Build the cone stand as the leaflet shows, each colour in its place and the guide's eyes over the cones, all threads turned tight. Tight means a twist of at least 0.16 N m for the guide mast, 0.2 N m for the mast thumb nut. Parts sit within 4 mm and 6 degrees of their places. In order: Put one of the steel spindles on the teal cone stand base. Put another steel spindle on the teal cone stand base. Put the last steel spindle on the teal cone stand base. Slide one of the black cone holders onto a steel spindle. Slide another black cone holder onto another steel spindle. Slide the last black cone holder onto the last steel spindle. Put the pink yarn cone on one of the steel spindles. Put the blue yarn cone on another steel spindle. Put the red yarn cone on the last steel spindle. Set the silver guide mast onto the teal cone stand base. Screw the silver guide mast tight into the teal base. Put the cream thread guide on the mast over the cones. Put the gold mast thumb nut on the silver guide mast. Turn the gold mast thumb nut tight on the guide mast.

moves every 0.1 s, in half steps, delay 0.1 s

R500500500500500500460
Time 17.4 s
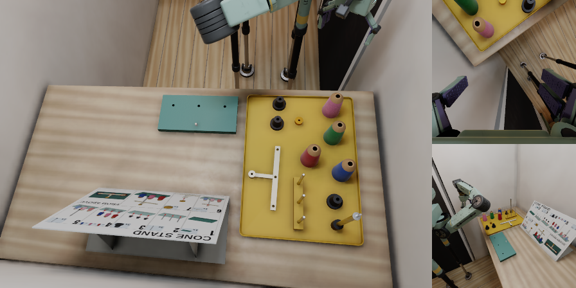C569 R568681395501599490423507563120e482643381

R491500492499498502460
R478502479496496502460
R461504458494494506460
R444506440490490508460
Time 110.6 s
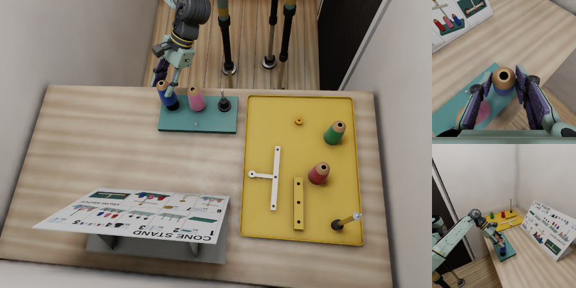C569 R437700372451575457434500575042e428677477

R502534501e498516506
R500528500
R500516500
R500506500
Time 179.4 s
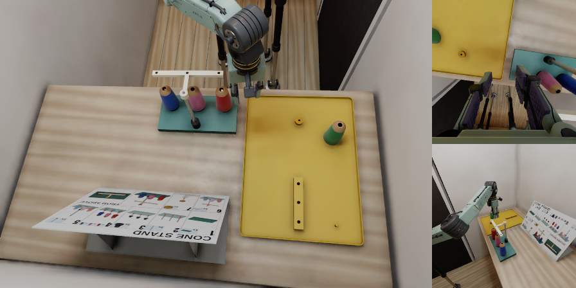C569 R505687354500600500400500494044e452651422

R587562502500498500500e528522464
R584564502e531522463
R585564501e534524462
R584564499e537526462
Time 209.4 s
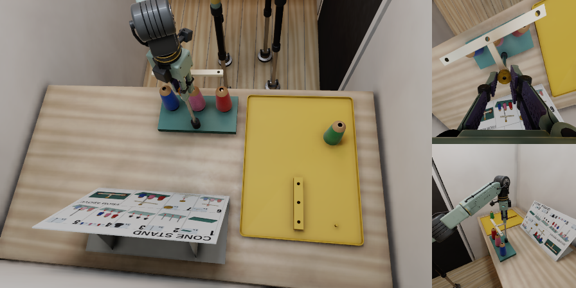C569 R458671353500600500576500435023e446641437

R501500498498602499500
R501500498498604499500e498502499
R499500497500606500500
R499500497500606500500
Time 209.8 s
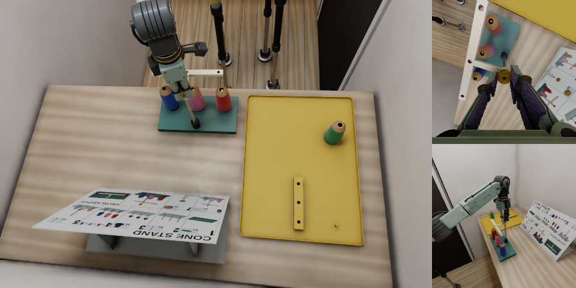C569 R458671353500600500519500402023e446641437

R499500497498606499500e497502501
R498500499498608499500
R497500501500610500500
R497500501500586500500
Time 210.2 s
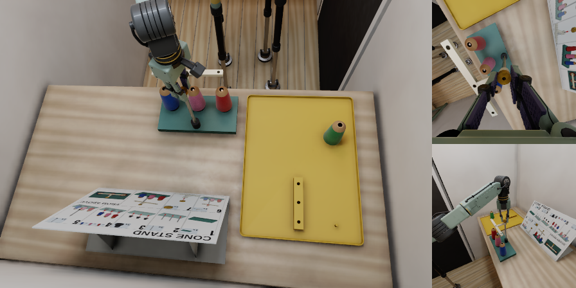C569 R458671352501600500436500423023e446641437

R499500502500544500500
hold
R499500497
hold
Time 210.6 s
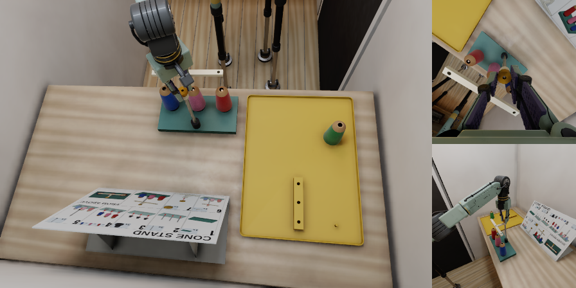C569 R458671353501600500417500444023e446640437

R499500497499502502521
hold
hold
hold
hold
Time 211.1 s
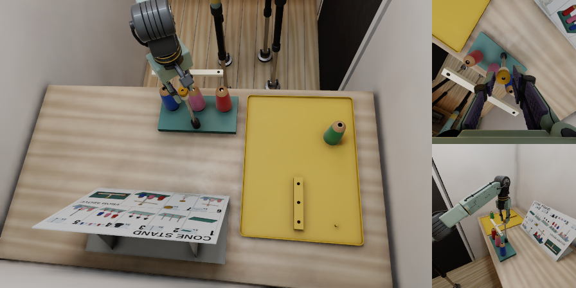C569 R458671352500600500417500445040e446640437

hold
hold
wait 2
Re494512494
Re490524489
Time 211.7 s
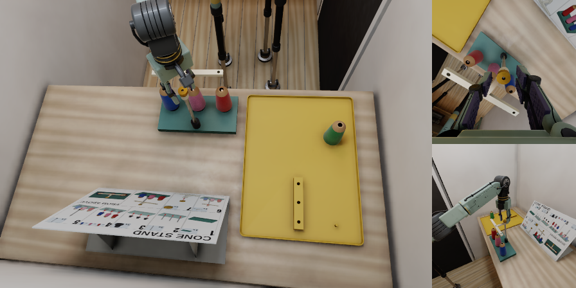C569 R458671352500600499417499445044e446640437

R499494502e493522486
R499478502e504504491
R491466506499498502500
R473462516496494507500
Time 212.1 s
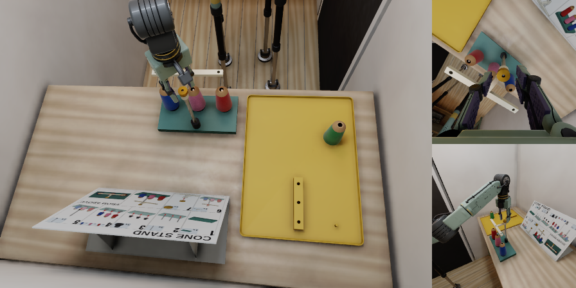C569 R457667353499600499417499444044e446642435

R451468528494490513500e484492532
R432478539490486515500
R420490546489482517500e451516564
R420500546485480519500e443536563
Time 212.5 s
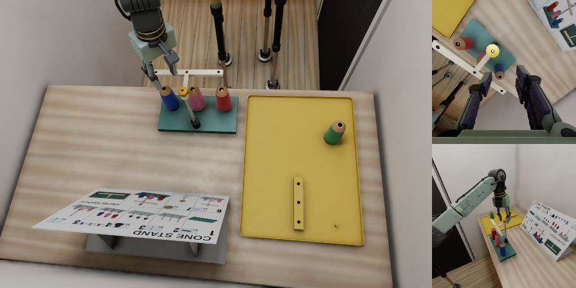C569 R445662359491599493423488438044e442641442

R421508544483478520500e441548569
R420512546481478521500e450536584
R423514545484480521500e462522592
R434512539486482517500e471522581
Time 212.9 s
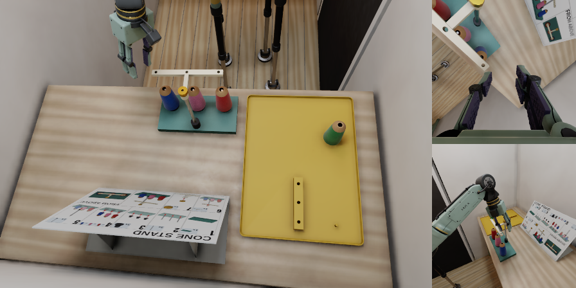C569 R426664371477594476439466429044e428650464

R444510531489486514500e478524564
R455510526493492507500e484522547
R465506520
hold
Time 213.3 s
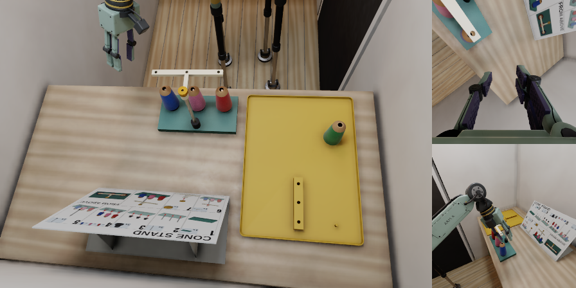C569 R417666376473591468446458427044e425654473

R496502502500500500500
hold
hold
hold
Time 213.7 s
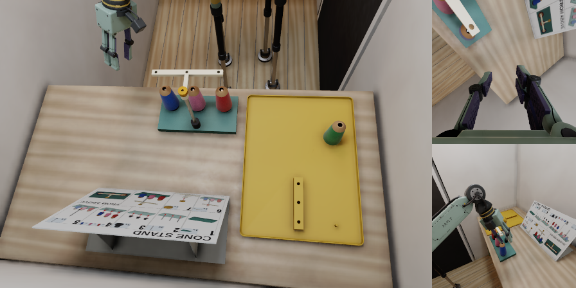C569 R416666377473591468447458427044e424655475

hold
hold
hold
hold
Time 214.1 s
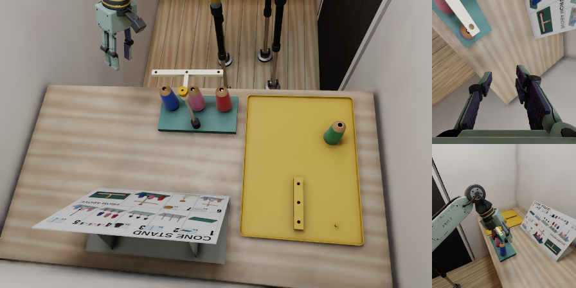C569 R416666377473591468446458427044e424655475

hold
hold
hold
hold
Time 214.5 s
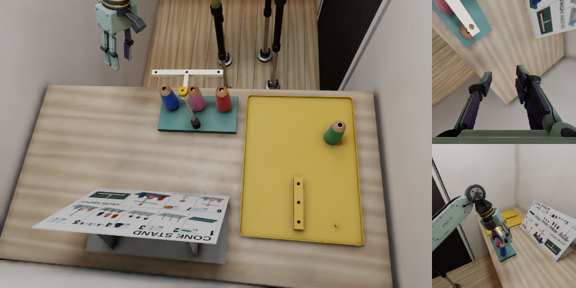C569 R416666377473591468446458427044e424655475

done
